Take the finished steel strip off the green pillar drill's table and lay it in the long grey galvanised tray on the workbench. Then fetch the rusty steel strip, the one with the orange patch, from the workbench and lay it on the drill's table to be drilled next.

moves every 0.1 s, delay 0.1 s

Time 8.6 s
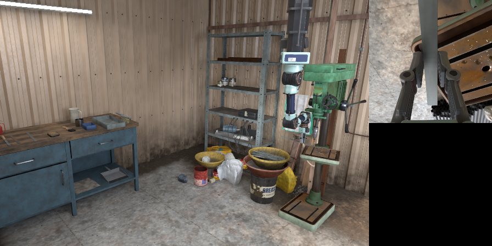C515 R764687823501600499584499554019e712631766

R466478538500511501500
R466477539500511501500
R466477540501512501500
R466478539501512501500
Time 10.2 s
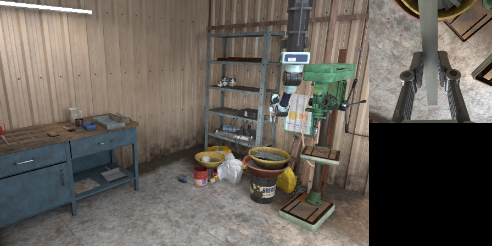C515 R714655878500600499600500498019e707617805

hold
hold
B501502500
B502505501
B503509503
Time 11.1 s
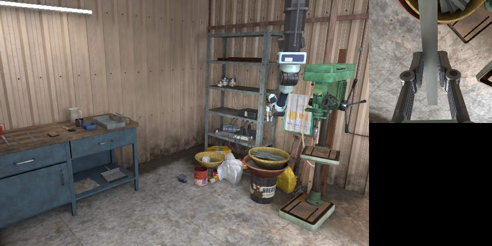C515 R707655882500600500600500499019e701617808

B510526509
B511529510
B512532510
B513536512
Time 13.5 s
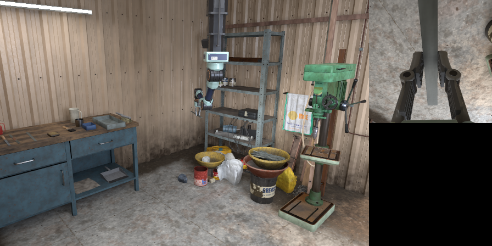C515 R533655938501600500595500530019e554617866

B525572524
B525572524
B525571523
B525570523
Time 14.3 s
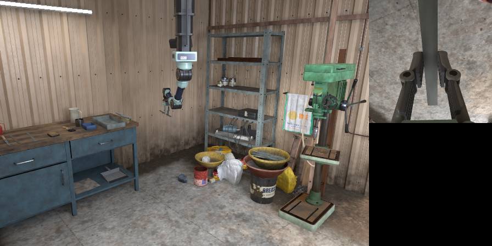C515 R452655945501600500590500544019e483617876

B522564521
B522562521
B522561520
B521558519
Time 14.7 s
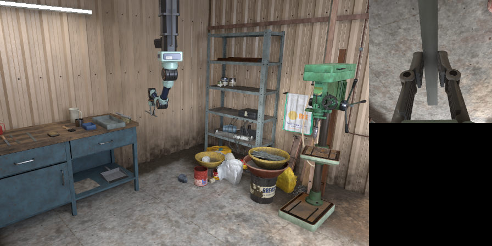C515 R414655944500600500587500549019e450617877

B520556519
B519553518
B518551517
B518549516
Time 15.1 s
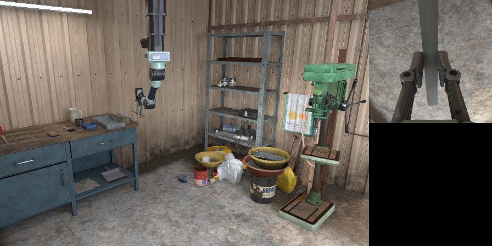C515 R382655941501600500584500554019e420617877

B517546515
B516543514
B515541514
B514538513
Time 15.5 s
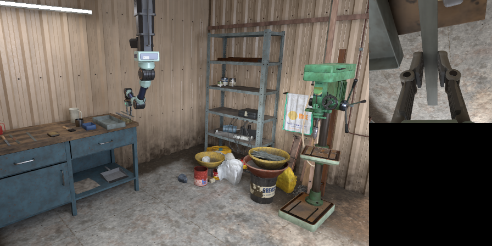C515 R355655937500600500581500558019e396617875

B513536512
B512533511
B510529509
B509525508
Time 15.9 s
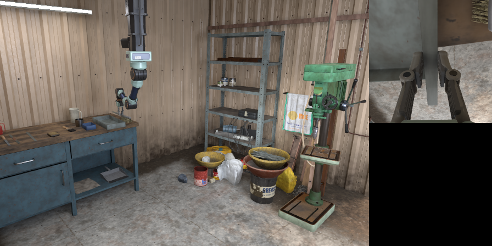C515 R335655934501600500579500561019e378617873

B508521507
B507518506
B506515505
B504512504
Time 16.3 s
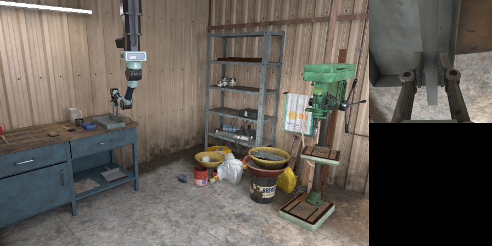C515 R324655931501600500578500562019e366617871

B503508503
B502504502
hold
hold
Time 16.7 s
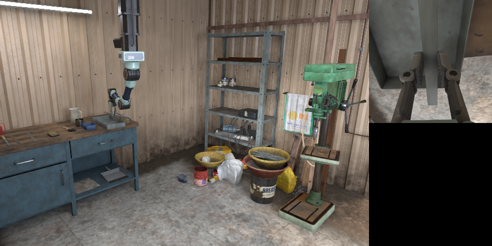C515 R320655931501600500578500563019e362617870

hold
hold
R493507499
R486516497
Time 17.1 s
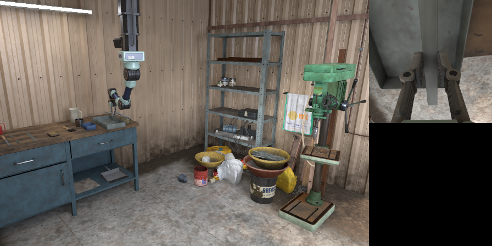C515 R320655931500600500578500563019e362617870

R481523496
R482528496501500501500
R487532497
R492533499
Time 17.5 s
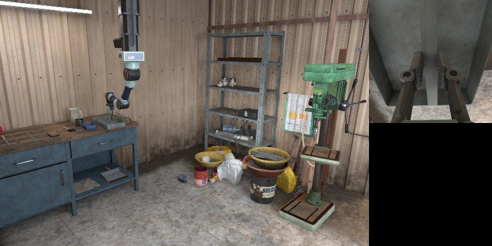C515 R312667929501600500578500563019e359616870

R496528500
R499521500
R500515500
R500509500
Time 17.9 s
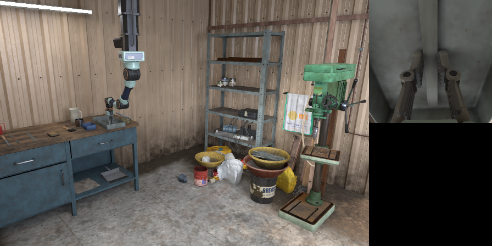C515 R311679929500600500578500563019e358616869

R500503501
hold
hold
R500501500500500500520
R500500500
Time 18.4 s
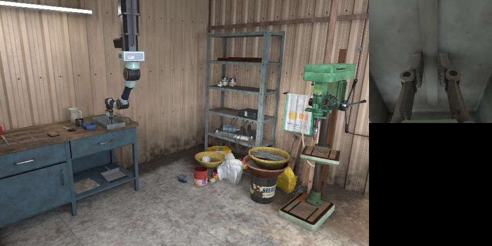C515 R311680929500600500578500563019e358616869

R500499500
R500497500
R500485500
R500470500
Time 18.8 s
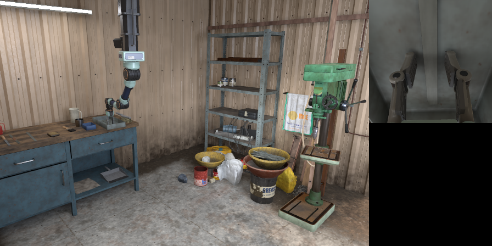C515 R311678929500600500578500563040e358616869

R498458501500501500500
R493452503500503500500
R482458506500508500500
R473470508499512499500
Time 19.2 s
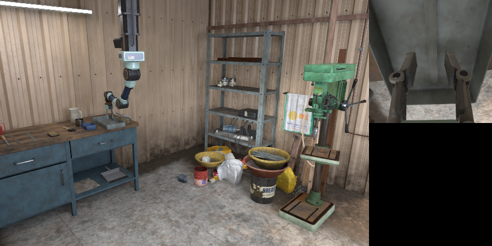C515 R308660930499600501580500560040e357615870

R472482507499512499500
R476491506500510500500
R487498503500506500500
hold
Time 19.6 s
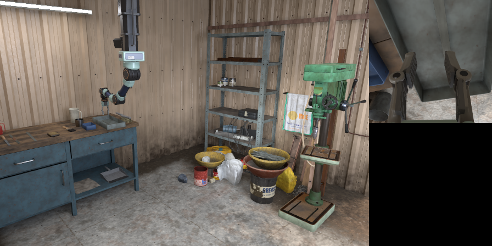C515 R297653932501600500589499546040e349606876

hold
hold
hold
B500503501
B500510503
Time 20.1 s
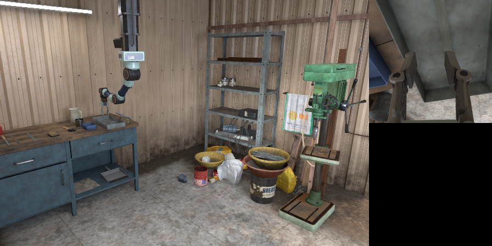C515 R297653932500600500589500545040e348606876

B500517505
B501524507
B501531508
B501537510
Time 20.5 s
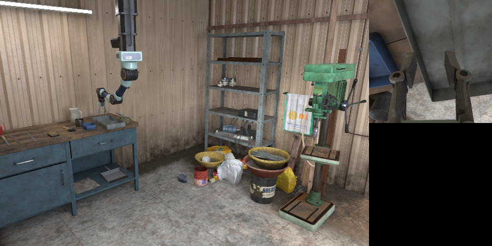C515 R290654928500600500588500547040e341606873

B500542512
B500547513
B501553514
B501558516
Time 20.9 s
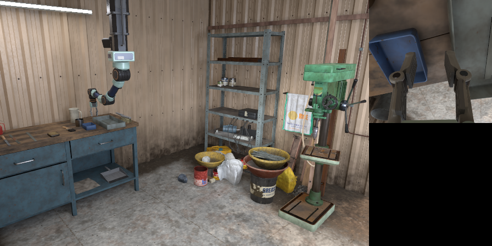C515 R271654916500600500587500550040e324606863

B501562517
B501565518
B500568519
B500570520
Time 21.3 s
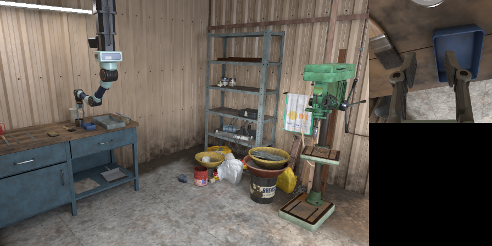C515 R242654898500600500584500554040e298606847

B500571520
B501572520
B501572520
B501571520
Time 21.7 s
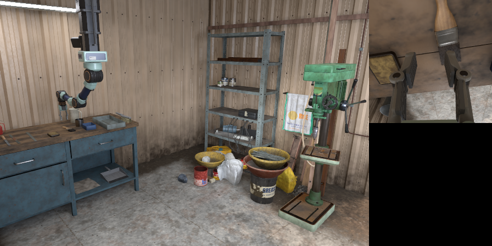C515 R211654874500600500581500559040e270606826

B500568519
B500568518
B501564517
B501561517
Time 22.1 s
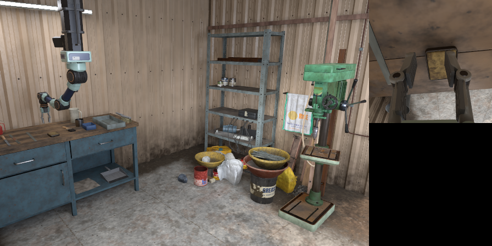C515 R181654848500600500577500564040e243606805

B501557516
B501552515
B500547513
B500543512
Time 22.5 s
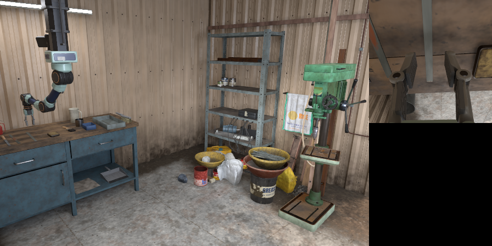C515 R158654826500600500574500568040e222606786

B501537510
B501530508
B500524507
B500516505
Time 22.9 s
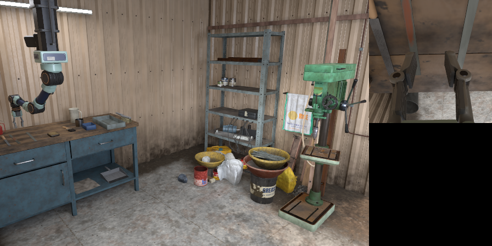C515 R143653811500600500572499570040e208606773

R501500501 B500509503
hold
hold
hold
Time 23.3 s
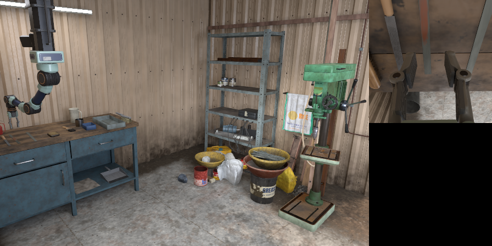C515 R139653806500600500571500571040e205606769

hold
R499514498
R497529497
R497540495
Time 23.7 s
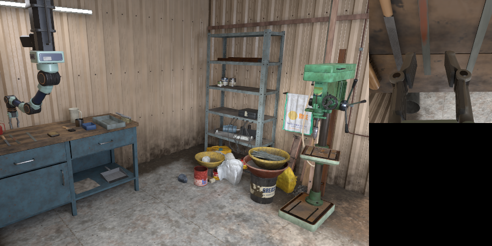C515 R139656807500600500571500571040e205606769

R496544496
R497539496500500501500
R497527497
R498515498
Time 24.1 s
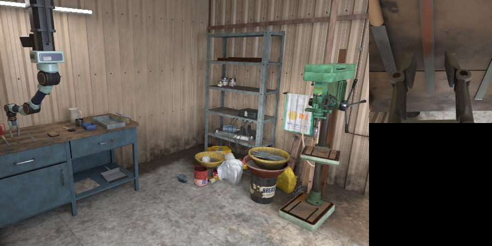C515 R137673805501600500571500571040e203605768

hold
hold
hold
R500505500
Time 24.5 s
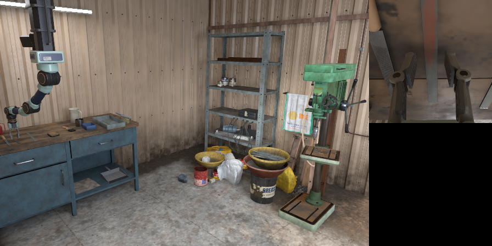C515 R137677804500600500571500571040e203604768

R500509501
R500509501
R500507501
hold
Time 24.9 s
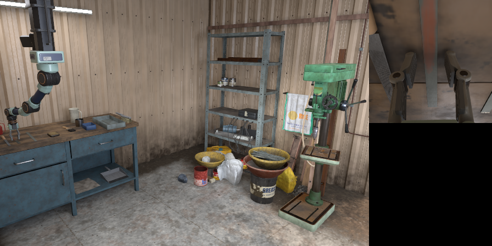C515 R137680804500600500571500571040e202603769

R500501500
R500501500500500500460
hold
hold
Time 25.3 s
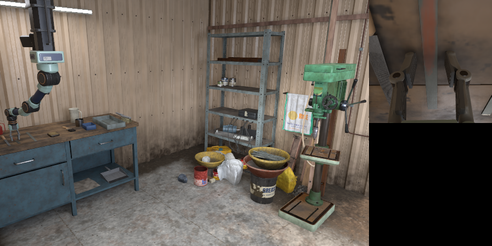C515 R137681805500600500571500571039e202603769

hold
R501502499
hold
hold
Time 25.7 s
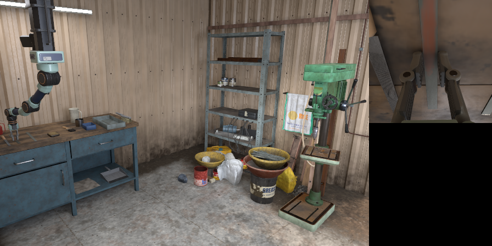C515 R137681805500600500571500571020e202603769

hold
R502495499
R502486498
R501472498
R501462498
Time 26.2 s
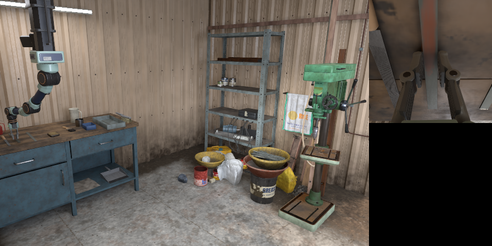C515 R138676804500600500571500571020e203604768

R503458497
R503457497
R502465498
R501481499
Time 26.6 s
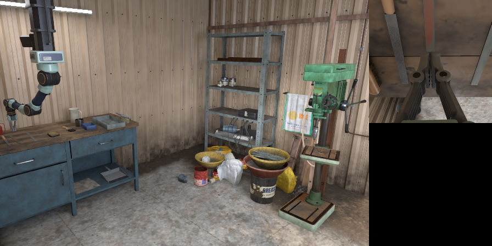C515 R138658803499600500571500571000e206608766

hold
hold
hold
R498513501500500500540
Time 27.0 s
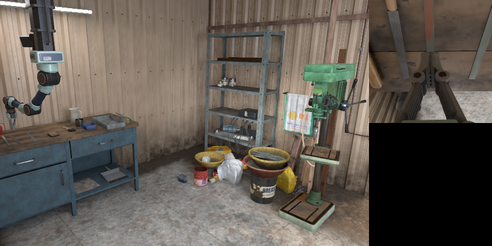C515 R139655803500600500571500571000e206607767

R497527503
R496537504
R494541504500499500500
R495535503
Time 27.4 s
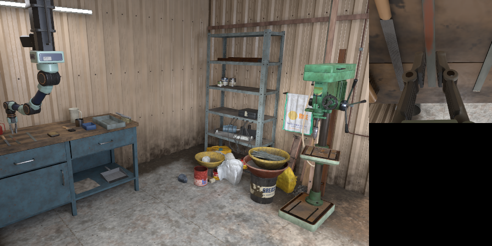C515 R137668804501600500571500571021e204606767

R496525503
R498514502
hold
hold
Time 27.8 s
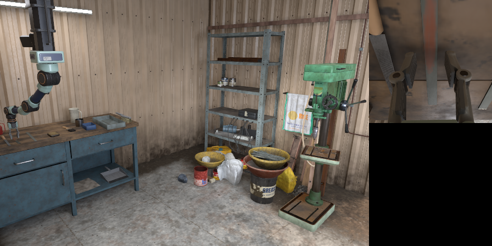C515 R136677805501600500570500571040e201602769

hold
R502505499
R504510498501500501500
R503510498
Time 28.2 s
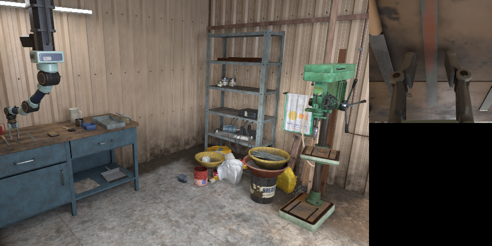C515 R136679805500600500570500571040e201602769

R501508499
R499504500
hold
R500502500500500500490
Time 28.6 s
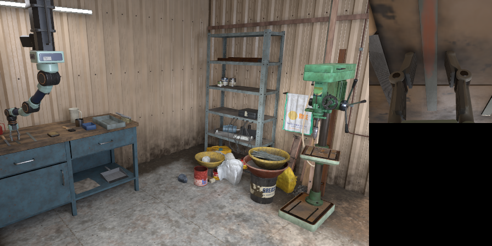C515 R137681804500600500570500571040e202603769

R500502500500500500490
R500502500500500500490
R501503500500500500468
hold
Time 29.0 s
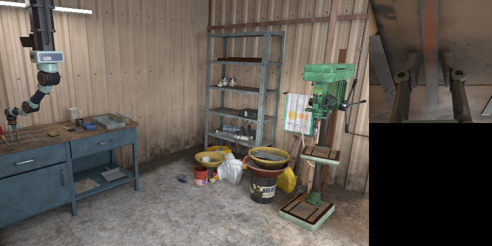C515 R137681804500600500570500571028e202603769

hold
hold
hold
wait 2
R501496499
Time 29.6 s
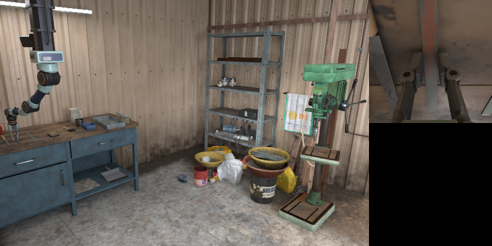C515 R137681804500600500570500571020e202603769

R502487498
R502472498
R502462498
R502456498
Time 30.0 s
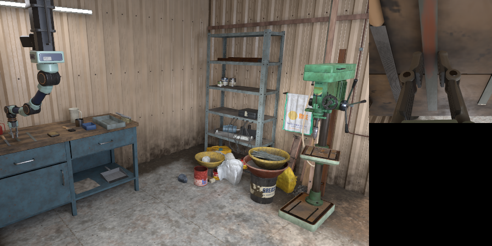C515 R138672804499600500570500571019e204606767

R502457498
R501464498
R501473498
R501485499
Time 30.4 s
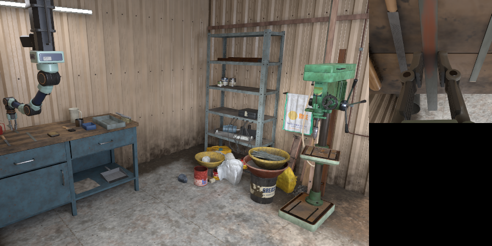C515 R138656803499600500570500571019e206608766

hold
hold
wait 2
B498498500
B496494499
